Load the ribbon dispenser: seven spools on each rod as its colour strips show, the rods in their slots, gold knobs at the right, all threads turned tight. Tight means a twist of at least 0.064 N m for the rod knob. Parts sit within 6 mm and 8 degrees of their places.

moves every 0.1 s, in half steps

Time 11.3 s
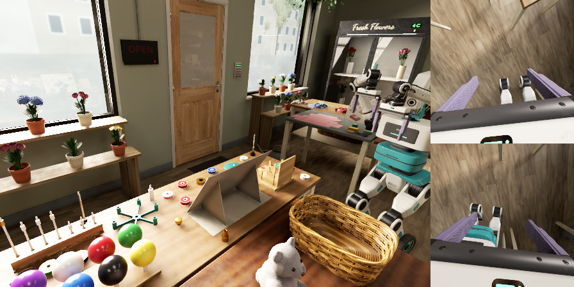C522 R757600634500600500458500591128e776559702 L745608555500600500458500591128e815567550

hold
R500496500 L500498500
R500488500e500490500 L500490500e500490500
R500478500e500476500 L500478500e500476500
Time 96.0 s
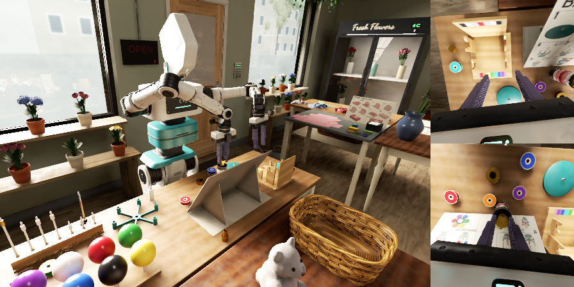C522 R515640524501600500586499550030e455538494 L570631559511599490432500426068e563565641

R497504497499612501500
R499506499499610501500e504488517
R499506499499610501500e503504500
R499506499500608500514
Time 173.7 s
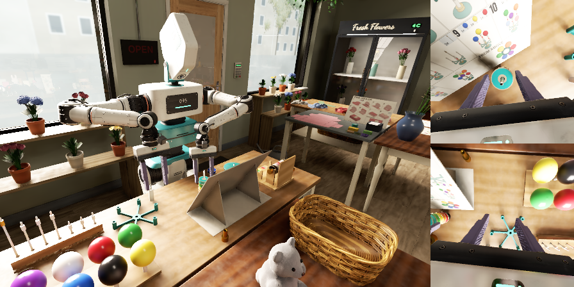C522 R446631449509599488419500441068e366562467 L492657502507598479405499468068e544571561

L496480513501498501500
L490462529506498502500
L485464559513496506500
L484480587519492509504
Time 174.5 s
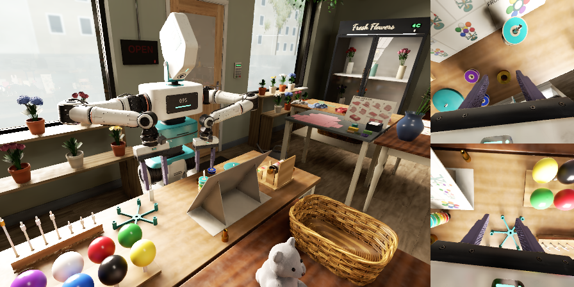C522 R446632449509599488419500441068e366562467 L492655533497600501409498459072e553569572

L520536598522494509500
L520534598523494510500
L521534597522492509500
L521534597522492509500
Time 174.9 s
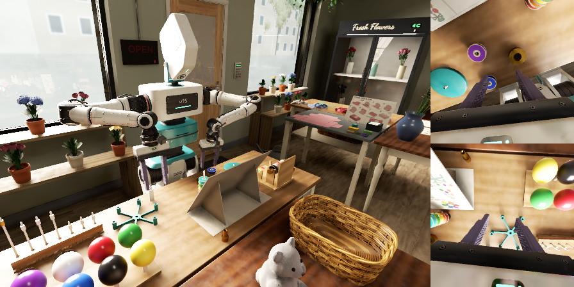C522 R446631449509599488419500441068e366563467 L497662555490598517411499454072e561575585

L521534597520494510500
L519532590519494509500
L515528567516494506500e511512545
L510522543510496504500e504506525
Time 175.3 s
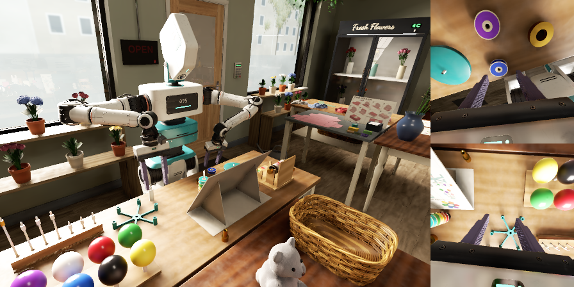C522 R446631449509599488419500441068e366563467 L501669572483594528414499450072e565579599

L505512521
L502504507503500500500
hold
hold
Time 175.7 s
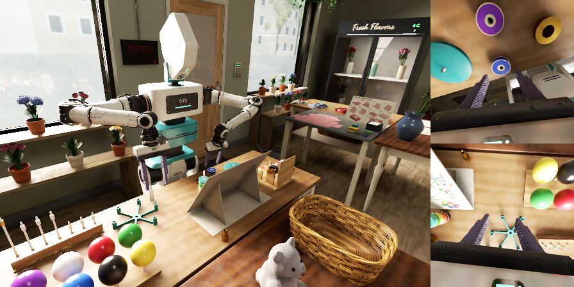C522 R446631449509599488419500441068e366562467 L501670573482594530414500449072e565580600

L500522500
L501544501
L501550501
L503542500499500499475
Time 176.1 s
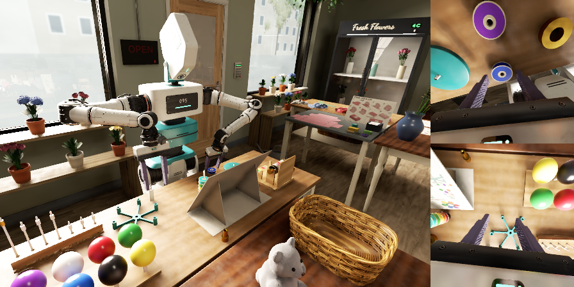C522 R446631449509599488419500441068e366562467 L501679574482594530414500449072e564584599

L500528500
L500512500
L500504500
hold
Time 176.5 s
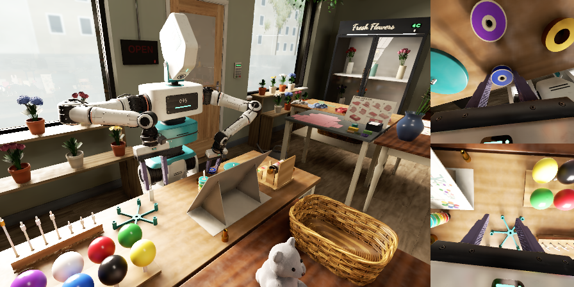C522 R446631449509599488419500441068e366562467 L501681574483594529414500449054e564586599

hold
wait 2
L498476493500500500504
L498450482
L495438458500496500500
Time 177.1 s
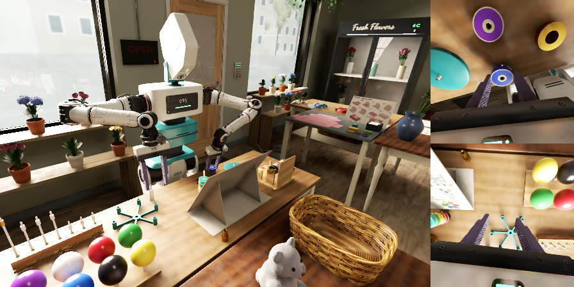C522 R446631449509599487419500441068e366562467 L501674571483594529414500449054e564584598

L491434435501494501500e493464456
L489434426501494501500
L488434423500494500500
L488436423500494500500
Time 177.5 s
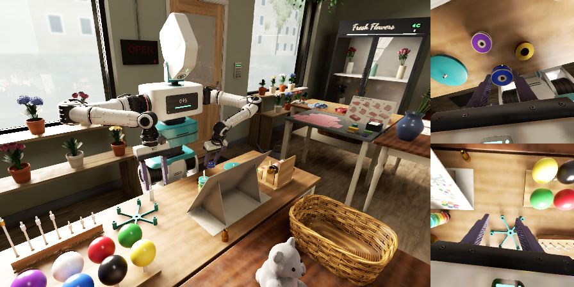C522 R446631449509599487419500441068e366562467 L498660554481594529417500445054e562576588

L490436421500494500500
L488436420500492500500
L487434421500492500500
L488436423499494501500
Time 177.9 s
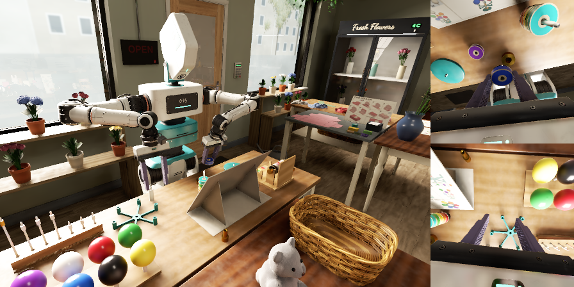C522 R446631449509599487419500441068e366562467 L496645537480594528420501441054e557570577

L490438421499494501500e469468454
L489444416500492500500
L488456411499492499500
L488482409499494499500
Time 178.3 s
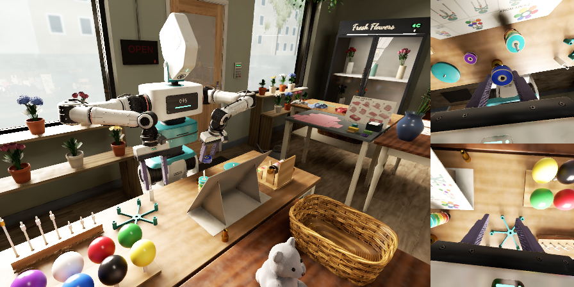C522 R446631449509599487419500441068e366562467 L493634518478594527423500436054e548565566

L488506409499494499500
L489516426
L493516448497496500500
L500510473
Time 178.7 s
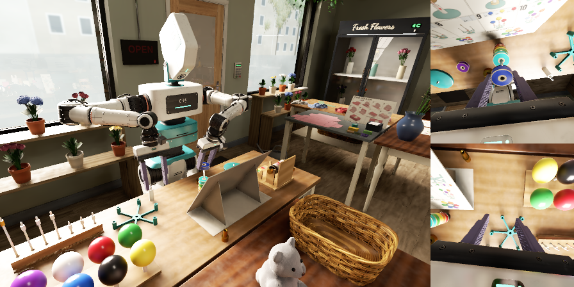C522 R446631449509599487419500441068e366562467 L491637504477594526425500434054e537568555

hold
L500502500
hold
hold
hold
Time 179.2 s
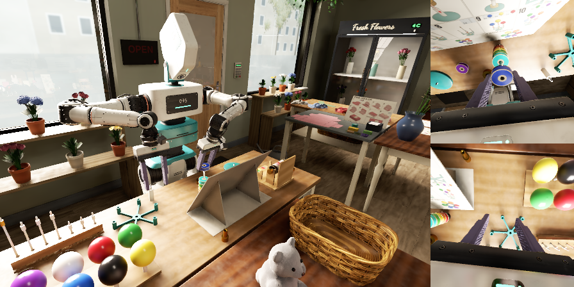C522 R446631449509599488419500441068e366562467 L491637503477594526425500434054e537568555

L500514500
L500530500
L500544500e497514497
L500550500
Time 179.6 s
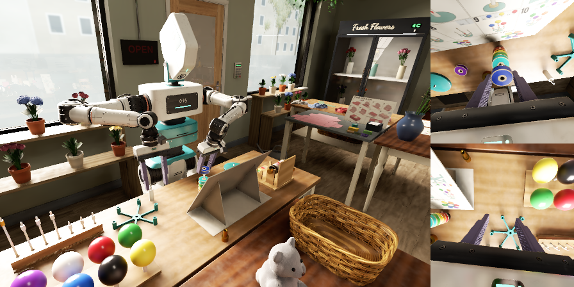C522 R446631449509599488419500441068e366562467 L491643504477594526425500434054e537570554

L500548500
L500544500500500500514
L500526500
L500510500
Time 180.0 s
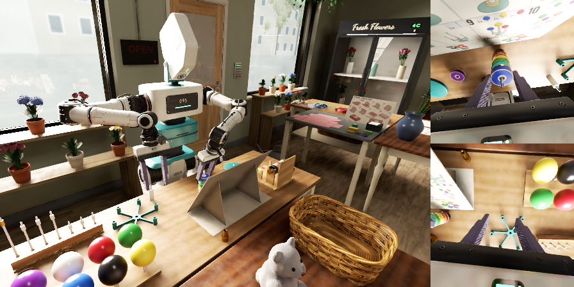C522 R446631449509599488419500441068e366562467 L491652504477594526425500434066e536575554

hold
hold
hold
R517498520500494500504 L509476490499498499500
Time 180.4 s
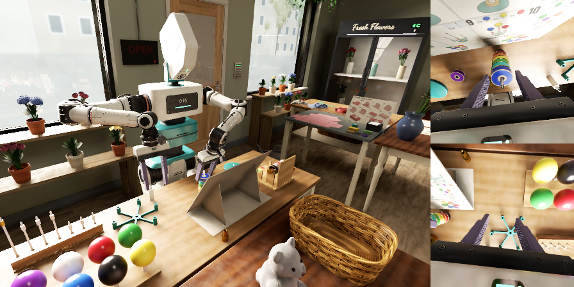C522 R447631450509599488419500441068e366562467 L491652503477594526425500434068e536575554

R535496542500488500500 L522454482498494496500
R550492564499482499500 L547450483498488493500
R561492576500476497500e552478484 L570460493497484492480
R566492583501474499500 L582474522497484492500
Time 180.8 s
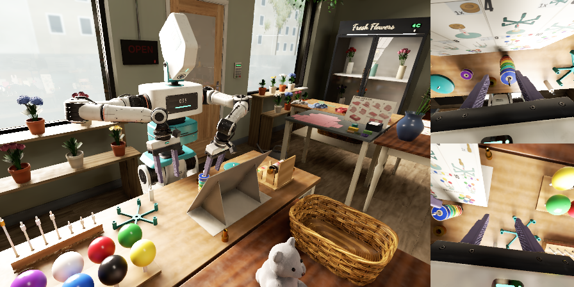C522 R458630464512599489429500429068e374559464 L503642501480596522432502427068e539569556

R566492583501476499500 L585488552497486492500e565472563
R564492584500478497500 L587496564498486490500e567478576
R564492584500478497500 L586496566498484490500e561482581
R561494584501480499500 L584496565497484492500
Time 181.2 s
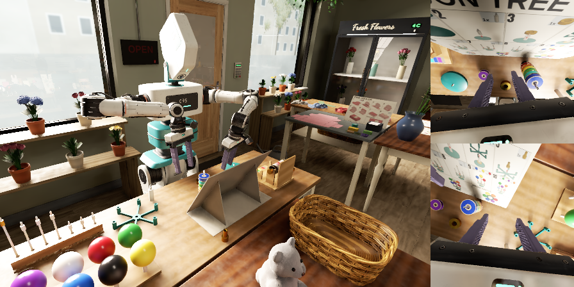C522 R473628482514598490442500418072e391555461 L522640515484597517441504419048e553565572

R559496587501480499500 L586496566498484490500
R555492589500480497500e588478509 L586494566498486490500
R551494591500480497500e590480516 L584494565498486490500
R548504591501478499500e588488519 L584496565500484492500
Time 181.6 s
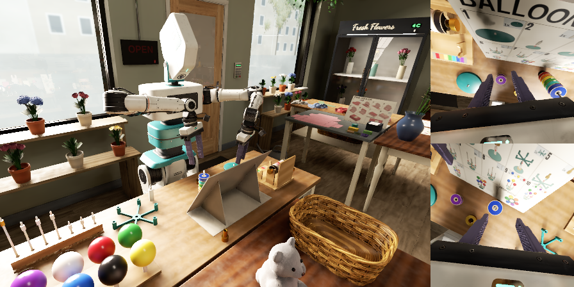C522 R485627502517598492455500411072e411550462 L541639529490599513451506413048e562562591

R548520588501478499500 L586496566500484492500
R550540576500476497500 L586496566498486490500
R549558568500474497500 L586496566498486490500e510494579
R550566564501474499500 L586496566498484490500e506496575
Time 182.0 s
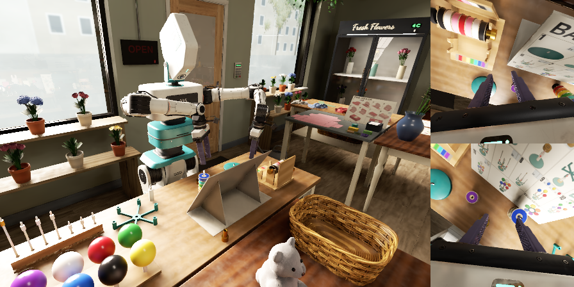C522 R495637519518598495473500404072e431553467 L560638543495599509462507408048e566562609

R550568561500476497500 L584494565497484492500e501498574
R549568560500476497500 L586494566498486490500
R547568561500474497500 L586494566498486490500
R547568561500474497500 L586496566498484490500
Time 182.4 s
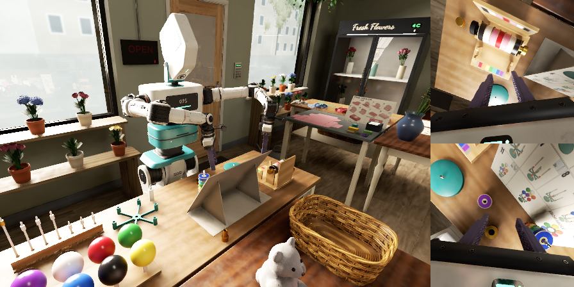C522 R506652532520598499492500400072e447563475 L579637558500600507474507404048e566562625

R549570560500474497500 L587496564498484490500
R549568560500476497500 L587494564498484490500
R546564557500476497500 L586496566498484490500e488500546
R535554542500482497500 L587502564497484489500
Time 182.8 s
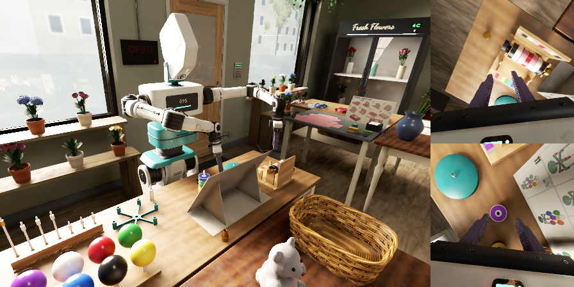C522 R516666546520598502510500400072e459573486 L598637572507600505486506401048e564564637

R523540526500488497500 L588510557497484489500
R510522509 L588530546497484489500
R504508501 L585550533497482489500
L576570517498482487500
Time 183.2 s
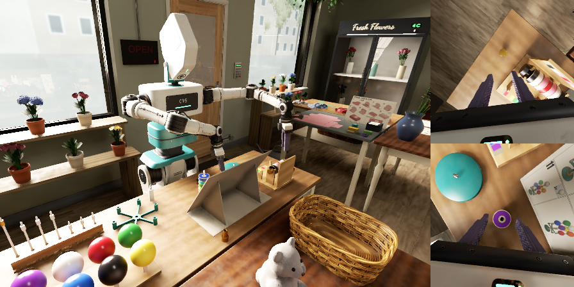C522 R518671548521598503513500401072e462577490 L617645582513599503500503400048e563567640

L567582500498484487500
L559590491497484489500e512524454
L553588488495484490500e511526448
L539572489497488492500
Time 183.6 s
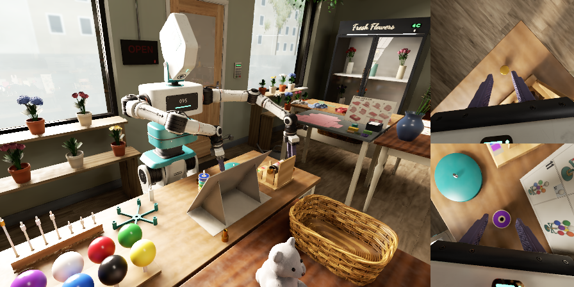C522 R518671548521598503513500401072e462577490 L630663580520598503512501401048e566572630

L524554492498494493500
L511528494
hold
hold
